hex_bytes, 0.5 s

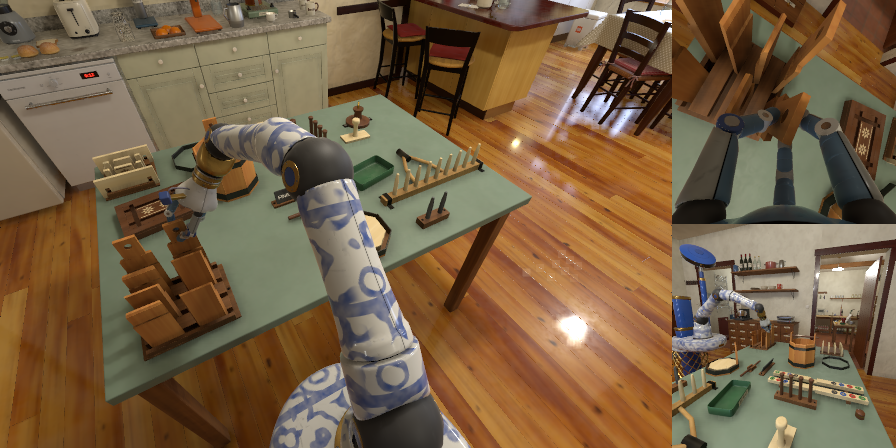R -367 556 505, -54 79 -30, -49 1 87, 2, tips 0 -13 146, 4 5 145, -6 5 144. Base. Camera 729, 0 72 69, 100 0 0

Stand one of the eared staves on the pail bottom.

95F7FF6467E57FF822C73800800800800800800800800800800800800
